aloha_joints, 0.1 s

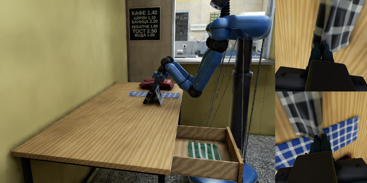R joints -10 12 124 -5 -111 -82, 529 -153 944, 43 0 -90, 90 -1 43, 6. L joints -26 18 115 -11 -112 -71, 533 39 946, 41 0 -91, -91 2 -40, 10. Torso joints 627. Base. Camera 247 1767 1359, 23 -94 -25, -97 -23 -2
[-0.454, 0.318, 2.015, -0.195, -1.948, -1.241, 0.11, -0.174, 0.209, 2.165, -0.079, -1.938, -1.434, 0.07, 0.627, 0.000, 0.000, 0.000]

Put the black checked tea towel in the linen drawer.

[-0.444, 0.299, 2.070, -0.200, -1.902, -1.288, 0.05, -0.205, 0.195, 2.214, -0.122, -1.905, -1.393, 0.04, 0.627, 0.000, 0.000, 0.000]
